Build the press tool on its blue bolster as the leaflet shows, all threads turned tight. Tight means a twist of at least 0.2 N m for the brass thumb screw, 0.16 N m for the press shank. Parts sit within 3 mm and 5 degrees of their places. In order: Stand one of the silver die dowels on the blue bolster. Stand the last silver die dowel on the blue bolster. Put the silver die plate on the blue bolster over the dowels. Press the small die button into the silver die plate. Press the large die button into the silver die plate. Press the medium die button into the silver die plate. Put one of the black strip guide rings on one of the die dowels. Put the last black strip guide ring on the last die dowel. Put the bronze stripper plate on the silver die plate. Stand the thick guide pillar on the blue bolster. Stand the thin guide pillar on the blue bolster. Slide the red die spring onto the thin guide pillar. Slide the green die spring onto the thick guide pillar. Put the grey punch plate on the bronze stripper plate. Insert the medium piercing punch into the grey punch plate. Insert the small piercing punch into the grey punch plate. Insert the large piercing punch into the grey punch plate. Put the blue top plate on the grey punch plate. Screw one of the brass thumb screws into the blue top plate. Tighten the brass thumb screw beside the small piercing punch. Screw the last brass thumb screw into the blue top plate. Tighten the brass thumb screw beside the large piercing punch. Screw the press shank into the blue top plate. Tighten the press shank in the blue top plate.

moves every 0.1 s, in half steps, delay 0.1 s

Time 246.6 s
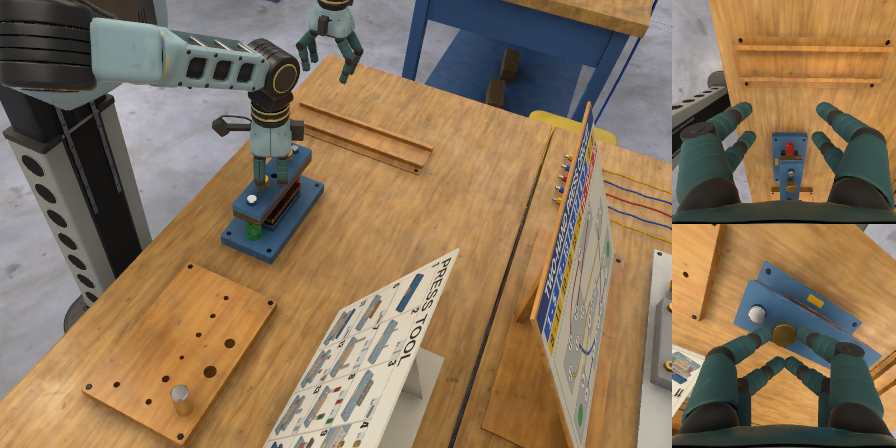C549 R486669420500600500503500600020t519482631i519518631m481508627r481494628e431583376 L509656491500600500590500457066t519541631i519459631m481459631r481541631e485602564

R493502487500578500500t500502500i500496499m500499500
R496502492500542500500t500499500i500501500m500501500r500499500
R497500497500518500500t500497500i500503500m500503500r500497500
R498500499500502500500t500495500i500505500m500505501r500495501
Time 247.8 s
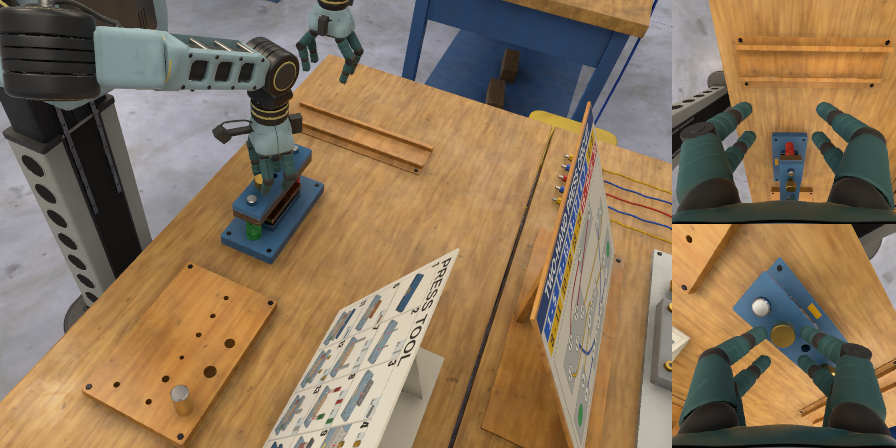C549 R485669422500600500453500588033t518475631i519525631m481524631r481476631e432585375 L509656491500600500590500457066t519541631i519459631m481459631r481541631e485602564

R477500514500336500500
R474498509500336500500
R472500504500336500500
R471498499500336500500e489516480
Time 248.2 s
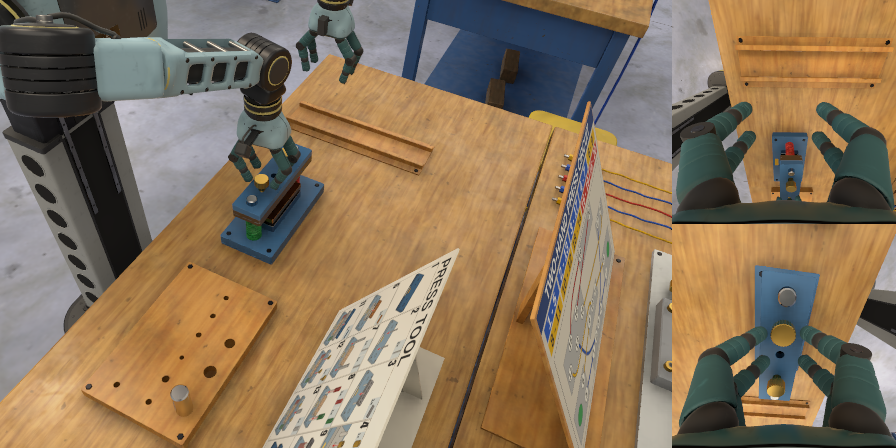C549 R482669425500600500402500521033t518475631i519525631m481524631r481476631e432588373 L509656491500600500590500457066t519541631i519459631m481459631r481541631e485602564

R473498494500336500500e488516479
R474498488500334500500e486514479
R478498483500334500500
R481500480500336500500
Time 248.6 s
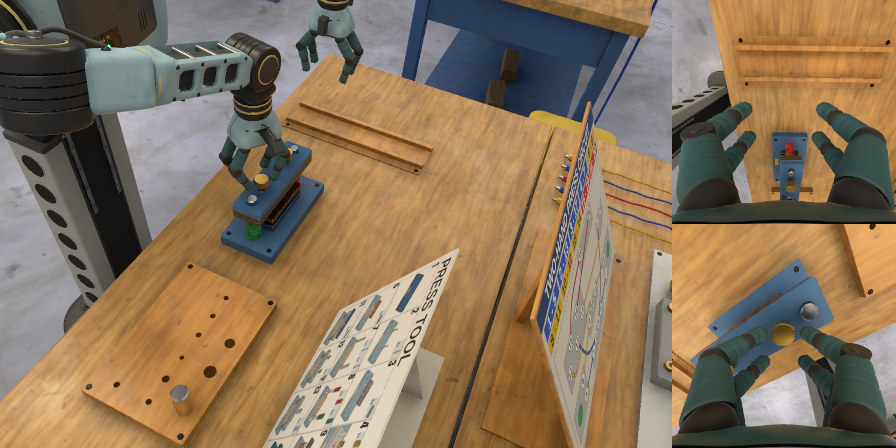C549 R478669424500600500422500438033t518475631i519525631m481524631r481476631e430591370 L509656491500600500590500457066t519541631i519459631m481459631r481541631e485602564

R487500475500336500500
R491500474500336500500
R498498474500336500500e488516484
R501498475500336500500e490514486
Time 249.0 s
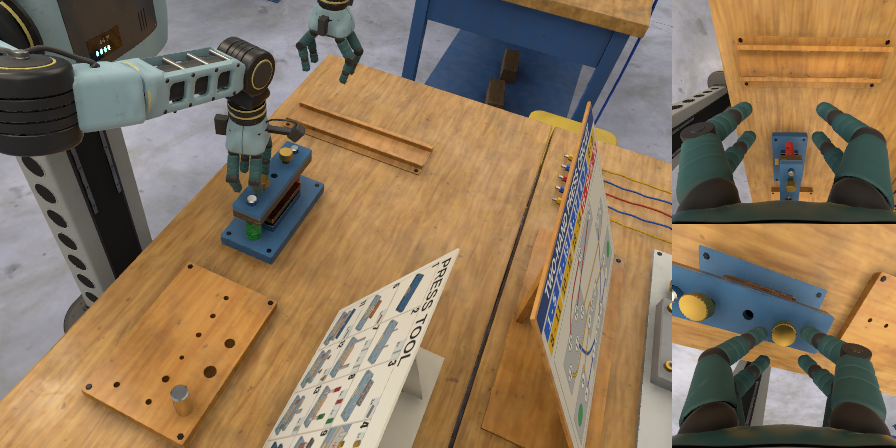C549 R476669420500600500498500400033t518475631i519525631m481524631r481476631e427594366 L509656491500600500590500457066t519541631i519459631m481459631r481541631e485602564

R507498477500334500500e493514489
R513500479500334500500e495516490
R516500482500334500500e501518496
R521498486500336500500e504516499
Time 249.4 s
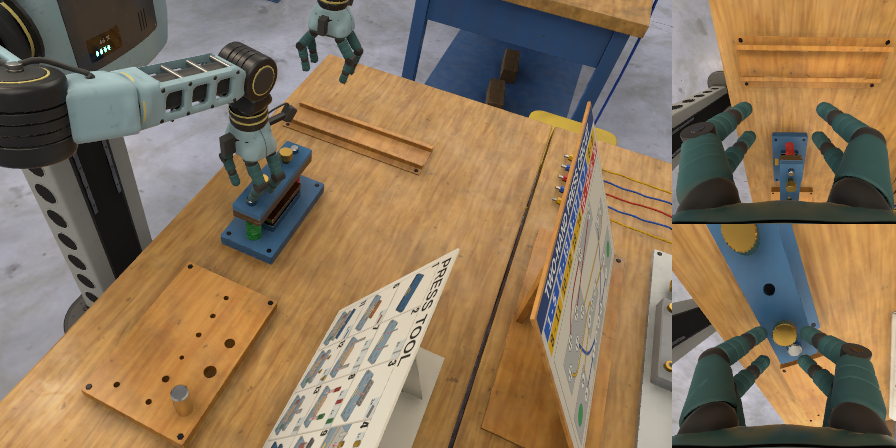C549 R478669417500600500576500435033t518475631i519525631m481524631r481476631e426596364 L509656491500600500590500457066t519541631i519459631m481459631r481541631e485602564

R523498493500336500500e511516505
R523498499500338500500e514514509
R520500502500354500500
R515498505500378500500
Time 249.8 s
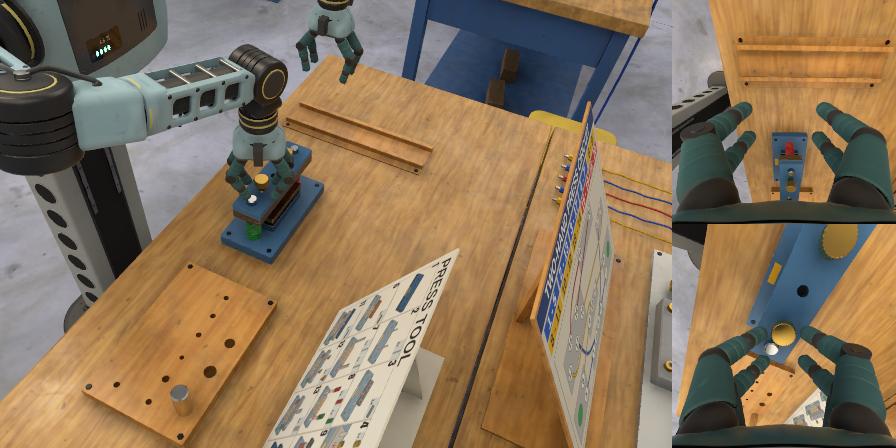C549 R481669416500600500600500505033t518475631i519525631m481524631r481476631e427598364 L509656491500600500590500457066t519541631i519459631m481459631r481541631e485602564

R509500505501418498500
hold
hold
hold
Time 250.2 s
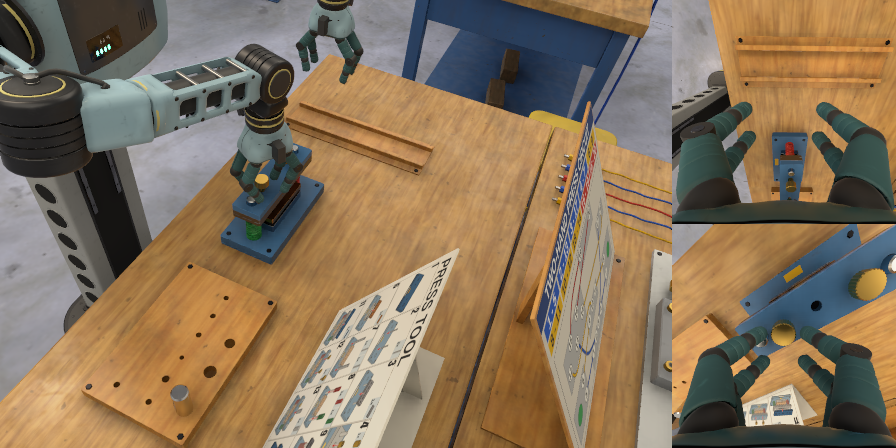C549 R484669416500600500583500556033t518475631i519525631m481524631r481476631e428600365 L509656491500600500590500457066t519541631i519459631m481459631r481541631e485602564

hold
hold
Rt500506500i500495500m500495500r500505500
R496498499500498500500t500510500r500510500
Rt500505500i500495500m500495500r500506500
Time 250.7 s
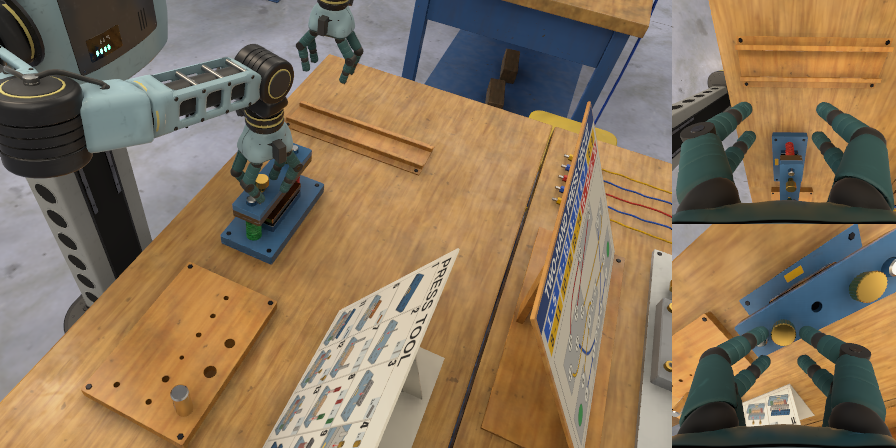C549 R484669416500600500582500558028t518478631i519523631m481522631r481478631e428600365 L509656491500600500590500457066t519541631i519459631m481459631r481541631e485602564

R496498499500500500500t500500499i500495500m500495500r500504500
R498498499t500499499i500499500m500495500r500503500
R498498499500506500500t500503499i500497499m500498499r500502499
R492498498500530500500t500508499i500492498m500495498r500506498
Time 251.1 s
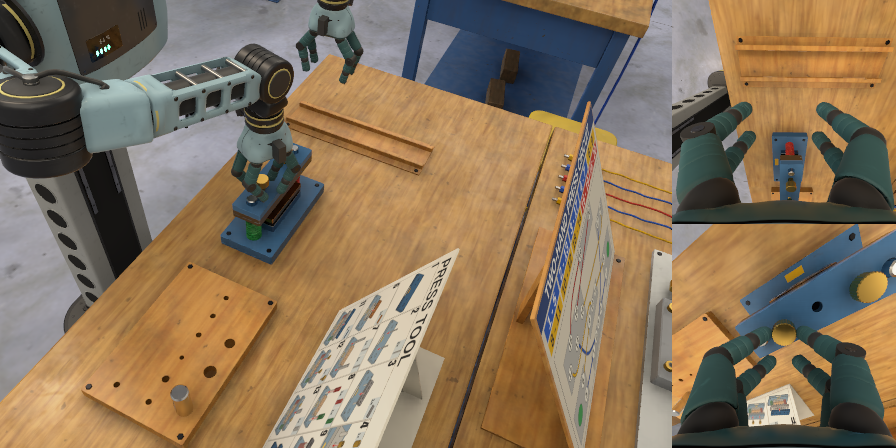C549 R484669416500600500582500558024t518480631i519520632m481516631r481484631e428600365 L509656491500600500590500457066t519541631i519459631m481459631r481541631e485602564

R489500495500562500500t500508498i500491497m500495497r500507497
R483500495500600500500m500495498
R478500495500630500500t500506498r500503499e491488495
R475498501500650500500m500499500e489482495
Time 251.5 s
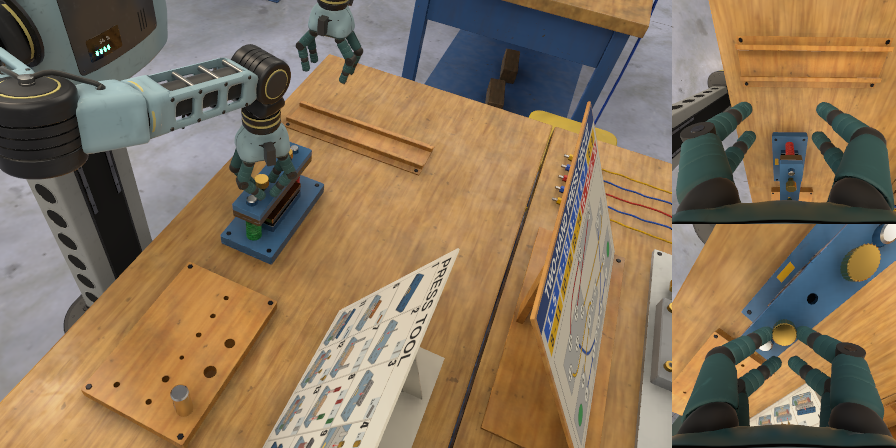C549 R483669416500600500594500535021t518482631i519519631m481512629r481489628e428600364 L509656491500600500590500457066t519541631i519459631m481459631r481541631e485602564

R474498504500660500500e492484498
R474500509500664500500e496484501
R475500513500666500500e499484504
R480500517500666500500e502482507
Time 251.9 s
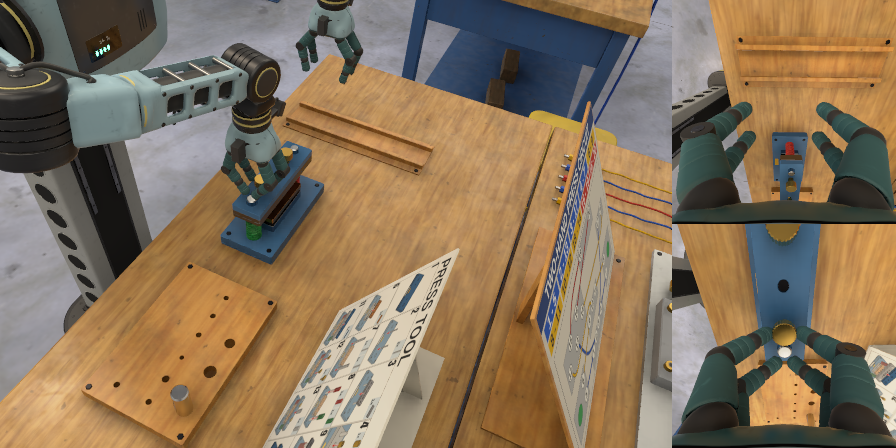C549 R479669416500600500585500447021t518482631i519519631m481511629r481490628e426597363 L509656491500600500590500457066t519541631i519459631m481459631r481541631e485602564

R485500521500666500500
R491500522500664500500
R495498524500664500500
R501498525501664498500e514480521
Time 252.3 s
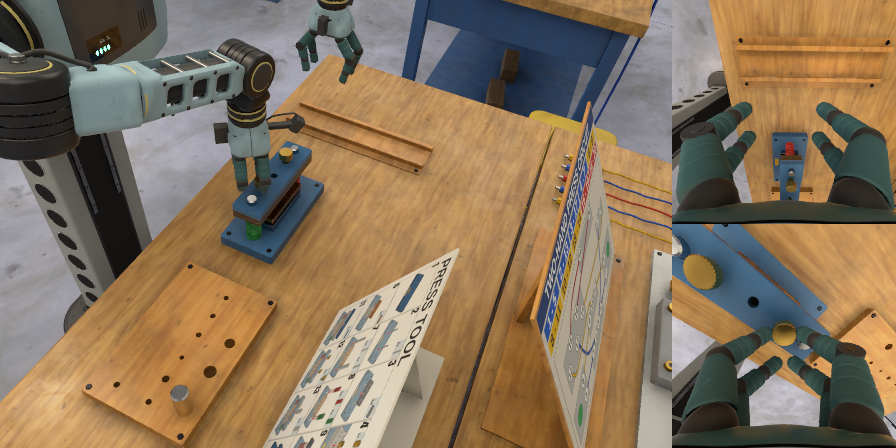C549 R477669420500600500513500401021t518482631i519519631m481511629r481490628e427594365 L509656491500600500590500457066t519541631i519459631m481459631r481541631e485602564

R506500523501666498500
R511500520501666498500
R516498517500666500500
R517498512500666500500
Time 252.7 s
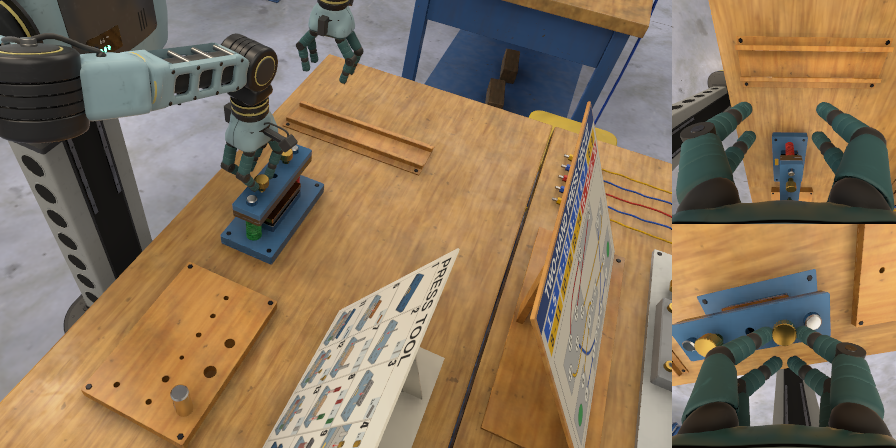C549 R478669423500600500432500427021t518482631i519519631m481511629r481490628e429592368 L509656491500600500590500457066t519541631i519459631m481459631r481541631e485602564

R520500508500666500500e515482526
R522500503501666498500e513480525
R522498496501664498500e510478522
R519498491501664498500e507480519
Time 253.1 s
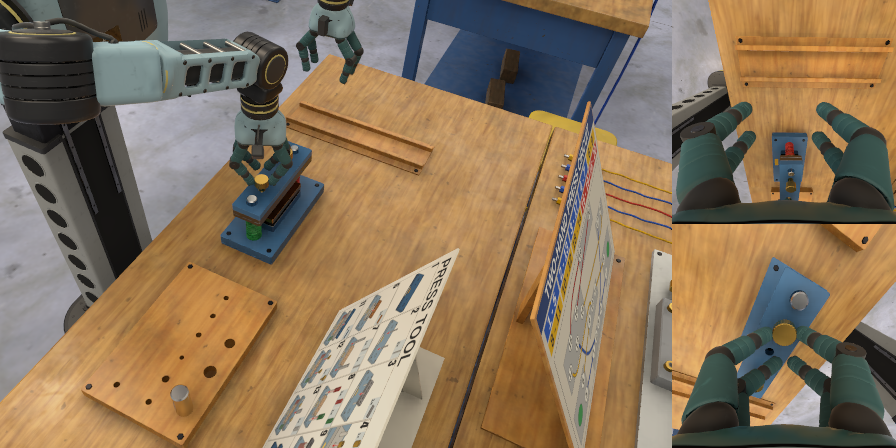C549 R481669425500600500400500506021t518482631i519519631m481511629r481490628e431589372 L509656491500600500590500457066t519541631i519459631m481459631r481541631e485602564

R519498487500664500500e504480516
R514498481500666500500e502480515
R511500478500666500500e498478512
R505498476500666500500e496476511
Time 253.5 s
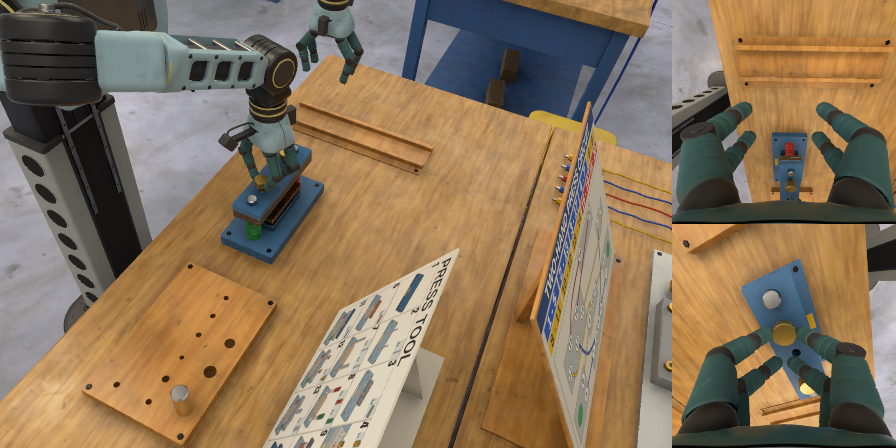C549 R485669423500600500441500581021t518482631i519519631m481511629r481490628e432586375 L509656491500600500590500457066t519541631i519459631m481459631r481541631e485602564

R501500475500662500500
R497498476500644500500
R495498482501620498500t500504499i499494498
R493498487501580498500t500501500i500498499
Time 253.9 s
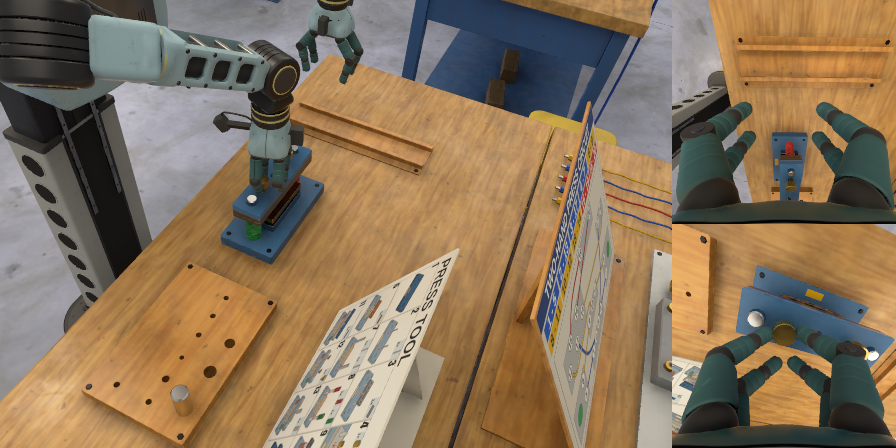C549 R485669419500600500520500598021t518482631i519519631m481511629r481490628e431582376 L509656491500600500590500457066t519541631i519459631m481459631r481541631e485602564

R496498492500544500500t500499500i500501500m500501500r500499500
R497498497500520500500t500497500i500503500m500503500r500497500
R498500499500504500500t500495500i500505500m500506500r500494500
R499500504500474500500t500494500i500506500m500509502r500489502
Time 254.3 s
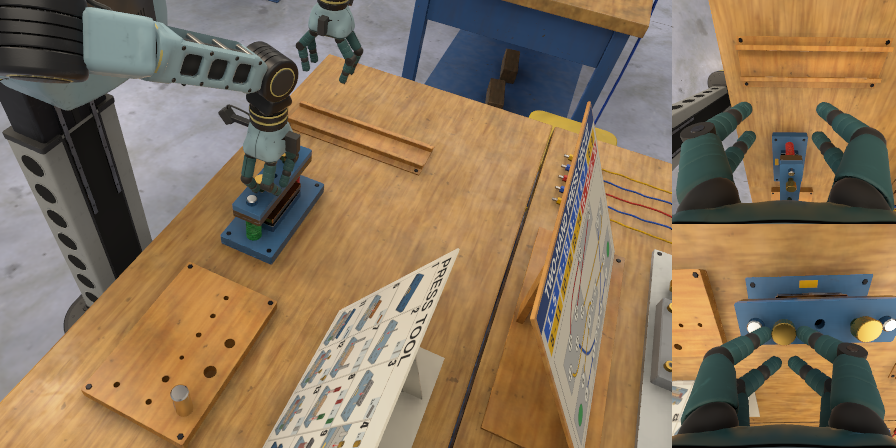C549 R485669418500600500545500589026t518479631i519521631m481513629r481489628e430580376 L509656491500600500590500457066t519541631i519459631m481459631r481541631e485602564

R500500508500440500500t500497500i500503500m500509502r500489502
R500500515500400500500m500507502r500491502
R498498520500370500500i500499500m500505501
R495500522500350500500r500497501
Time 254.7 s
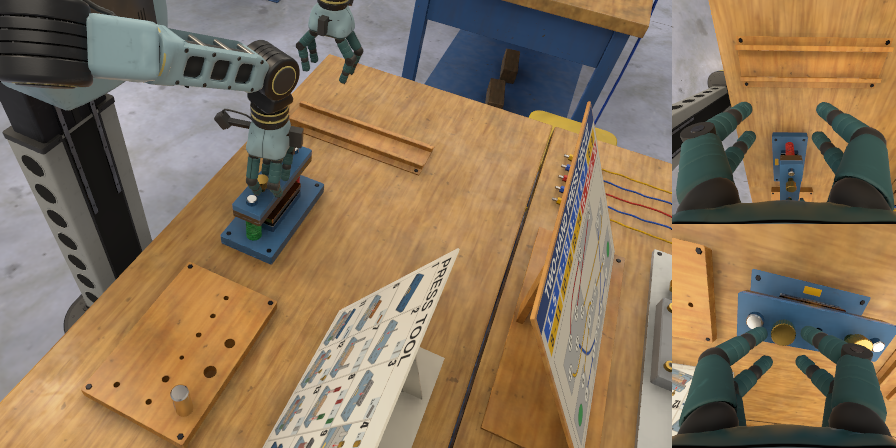C549 R486669420500600500514500599034t518475631i519525631m481522631r481478630e431582376 L509656491500600500590500457066t519541631i519459631m481459631r481541631e485602564

R491498522500340500500
R485500521500336500500
R481498519501336498500e501520490
R476500516501336498500e498518487
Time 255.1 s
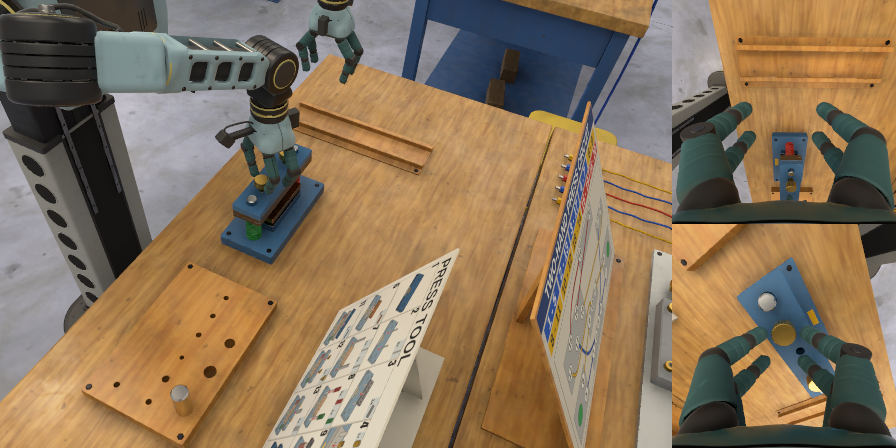C549 R484669423499600500435500576033t518475631i519524631m481524631r481476631e432586375 L509656491500600500590500457066t519541631i519459631m481459631r481541631e485602564

R474500511500336500500e496516486
R472500504500336500500e493518481
R471498497500336500500e490520478
R473498494500336500500e487520475
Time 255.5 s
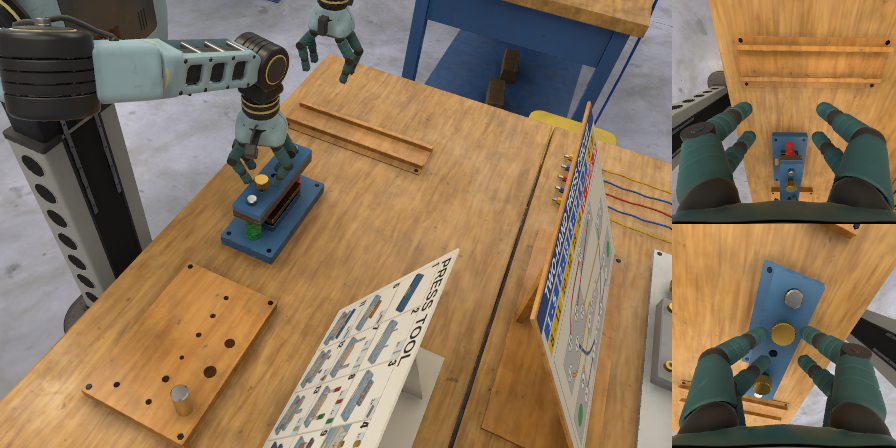C549 R481669425500600500400500499033t518475631i519524631m481524631r481476631e431589372 L509656491500600500590500457066t519541631i519459631m481459631r481541631e485602564

R474500488500334500500e485520474
R478500483500334500500e484518476
R481500480500336500500
R486500477500336500500
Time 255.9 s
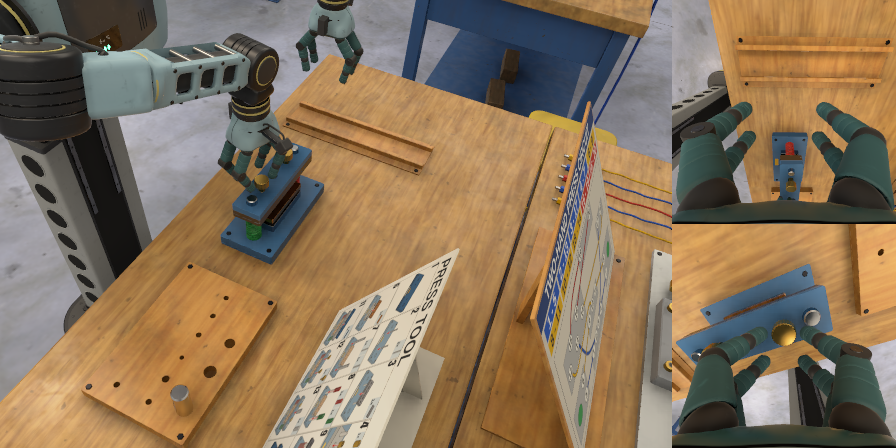C549 R478669423500600500437500422033t518475631i519524631m481524631r481476631e429591369 L509656491500600500590500457066t519541631i519459631m481459631r481541631e485602564

R491498474500336500500
R498500474500334500500
R502500473500334500500e488516484
R507500477500336500500e493514489
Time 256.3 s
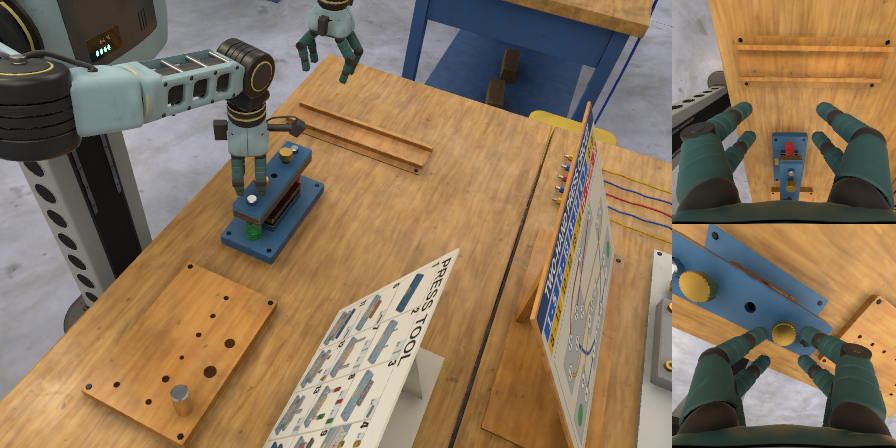C549 R477669419500600500520500402033t518475631i519524631m481524631r481476631e427595365 L509656491500600500590500457066t519541631i519459631m481459631r481541631e485602564

R511498478500336500500e497510495
R516498482500336500500
R521498488500336500500
R523500493500334500500
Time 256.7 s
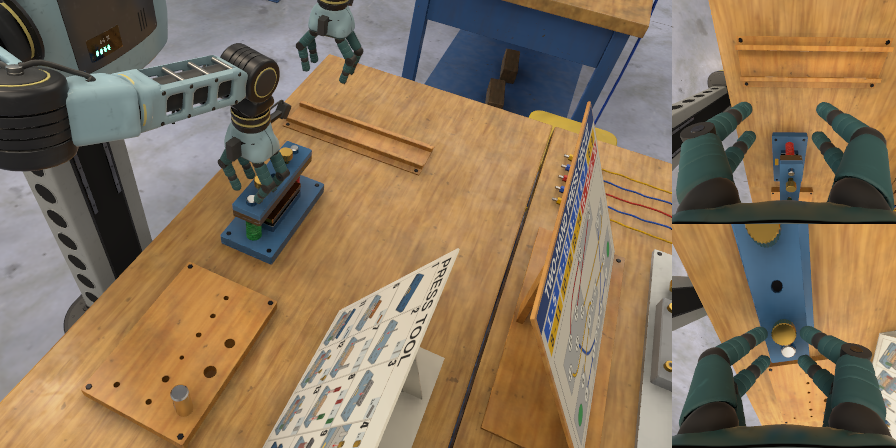C549 R479669416500600500588500452033t518475631i519524631m481524631r481476631e426597363 L509656491500600500590500457066t519541631i519459631m481459631r481541631e485602564

R521500498500338500500
R518500501500354500500
R515500505501378498500e514508510
R510498503501418498500
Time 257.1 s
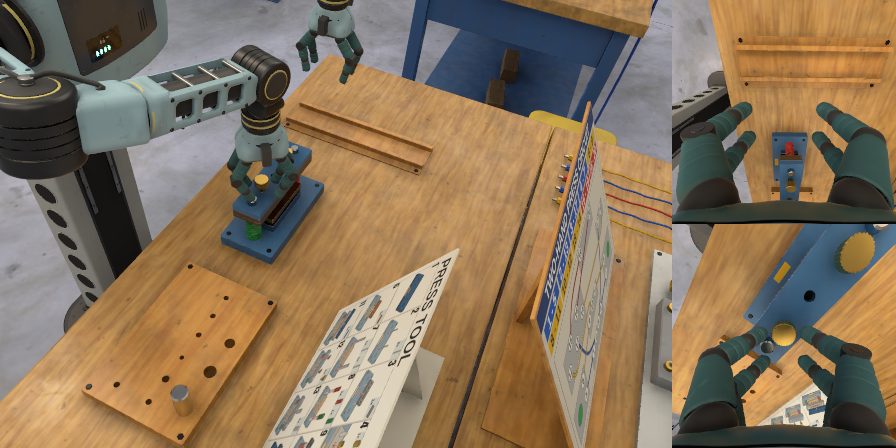C549 R483669416499600500594500533033t518475631i519524631m481524631r481476631e427600364 L509656491500600500590500457066t519541631i519459631m481459631r481541631e485602564

hold
hold
hold
R498500499
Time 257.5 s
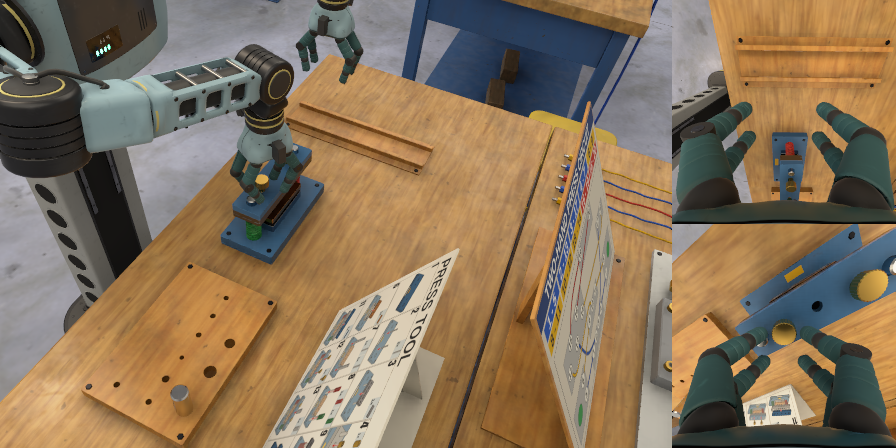C549 R484669416500600500582500557033t518475631i519524631m481524631r481476631e428600365 L509656491500600500590500457066t519541631i519459631m481459631r481541631e485602564

hold
Rt500505500i500495500m500496500r500505500
hold
R496500499500498500500t500505500i500495500m500496500r500505500
Rt500505500i500495500m500496500r500505500
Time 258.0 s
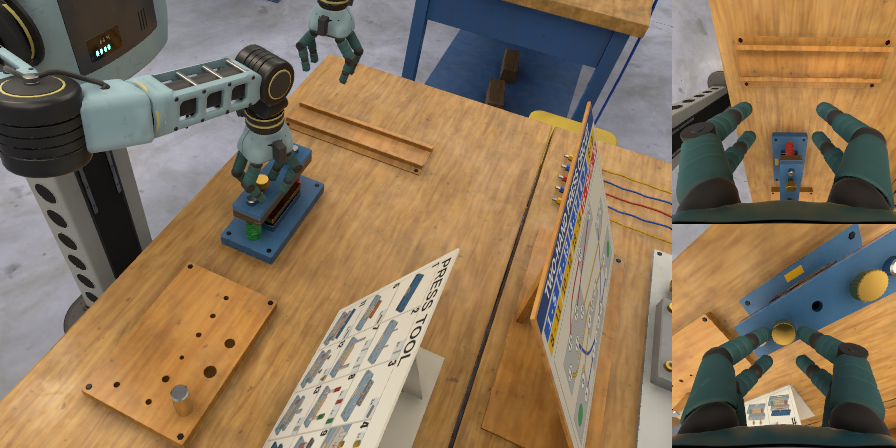C549 R484669416500600500582500557025t518479631i519521631m481521631r481480631e428600365 L509656491500600500590500457066t519541631i519459631m481459631r481541631e485602564

R498500499500500500500t501500500i500498500m500496500r500505500
Ri500500499m500496500
R496500499498506499500t500503499i500497499m500499500r500501500
R492498498498530499500t500507498i500492498m500495498r500505498
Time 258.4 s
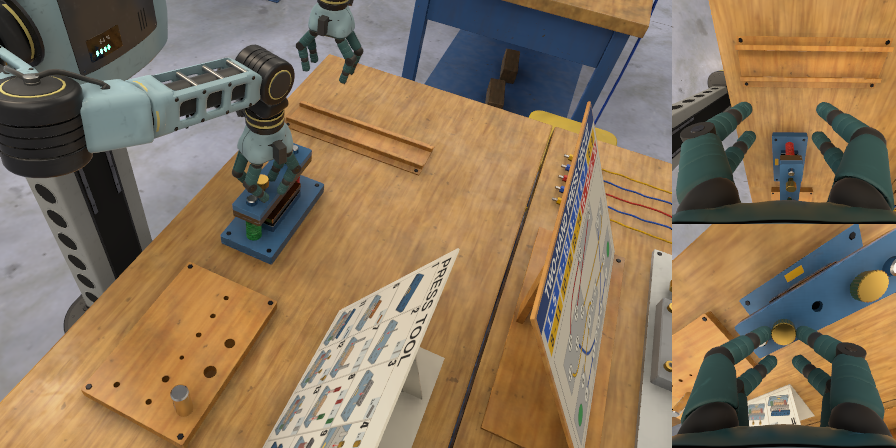C549 R484669416500600500582500558024t519480631i519520631m481517631r481485631e428600365 L509656491500600500590500457066t519541631i519459631m481459631r481541631e485602564

R487498496500560500500t500508498i500490498m500494498r500506498
R483498495500600500500r500506498
R476498497500630500500i500491497
R473498500500650500500e489484495
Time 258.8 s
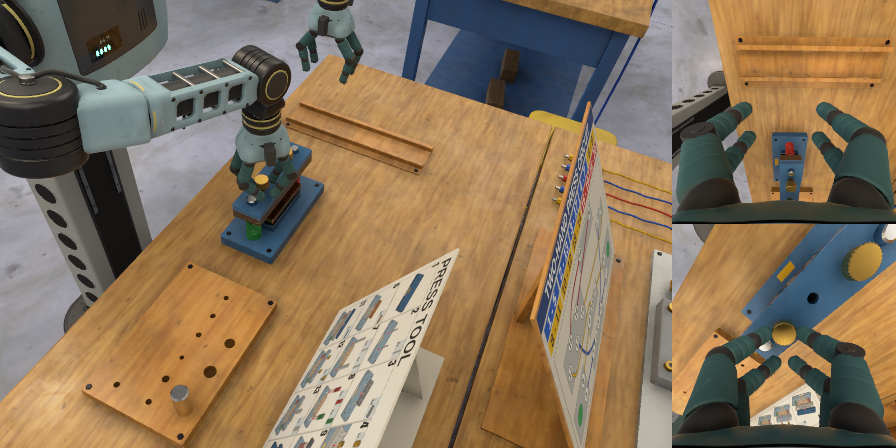C549 R482669416500600500596500527021t519482631i519519631m481512629r481490629e428600364 L509656491500600500590500457066t519541631i519459631m481459631r481541631e485602564

R474500504500660500500
R474500509501664498500
R477500514500666500500
R481498519500666500500e501484504
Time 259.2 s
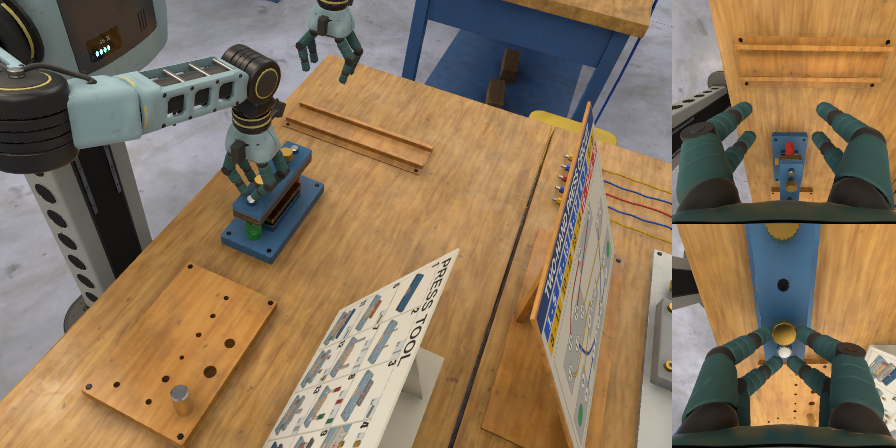C549 R478669416500600499585500447021t519482631i519519631m481511629r481491629e426597363 L509656491500600500590500457066t519541631i519459631m481459631r481541631e485602564

R485498522502666501500e505482510
R490498524501666498500e510480516
R497500524500664500500e515484519
R501500525500664500500e518484522
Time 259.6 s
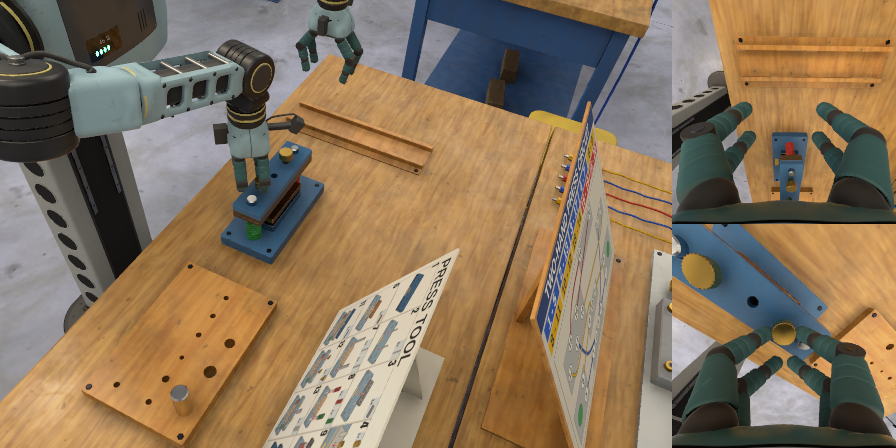C549 R476669420500600500512500401021t519482631i519519631m481511629r481491629e426595365 L509656491500600500590500457066t519541631i519459631m481459631r481541631e485602564

R506500523500666500500e518484522
R511500520501666498500e518484524
R516498517501666498500e518486524
R519498512501666498500e517484526
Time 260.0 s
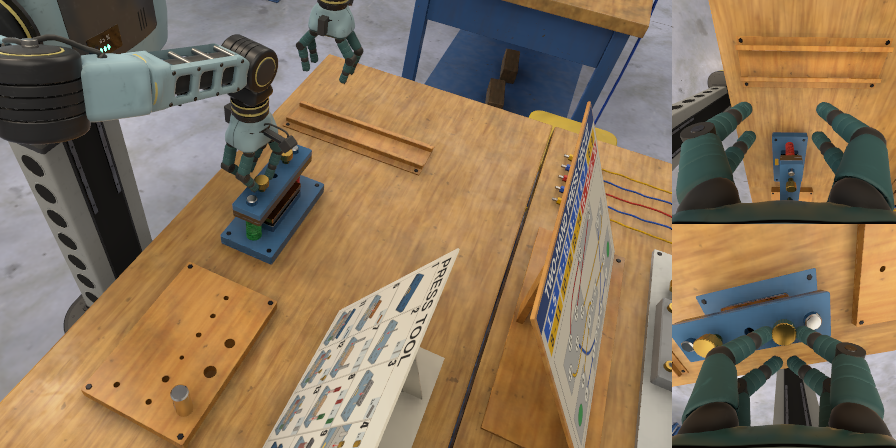C549 R478669423500600500432500427021t519482631i519519631m481511629r481491629e429592368 L509656491500600500590500457066t519541631i519459631m481459631r481541631e485601564

R521498506500664500500e517484526
R523500501500664500500e514484523
R522498496500664500500e510480522
R522498490500666500500
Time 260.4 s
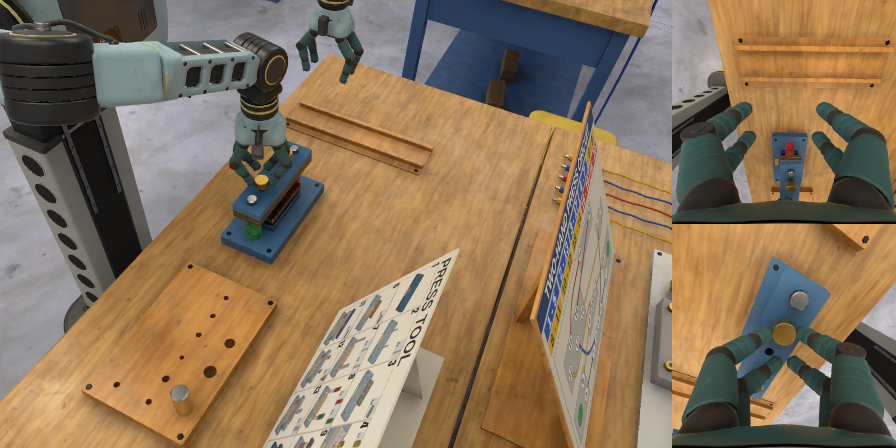C549 R481669425500600500400500506021t519482631i519519631m481511629r481491629e431590372 L509656491500600500590500457066t519541631i519459631m481459631r481541631e485602564

R519498485501666498500
R514498481501666498500
R511498478501666498500
R506500475500664500500
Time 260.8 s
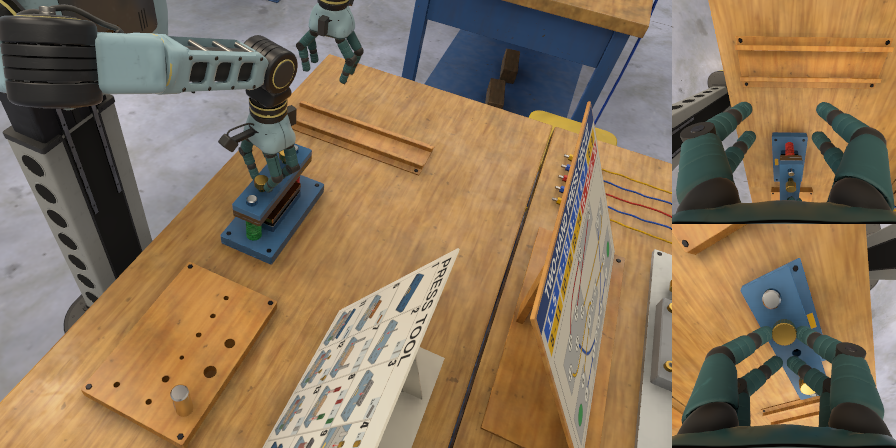C549 R485669423500600500441500581021t519482631i519519631m481511629r481491629e432586374 L509656491500600500590500457066t519541631i519459631m481459631r481541631e485602564

R499500475500662500500
R496498478500644500500i501491498
R493498481500622500500t500505499i501493498
R493498487500580500500t500502500i500498500
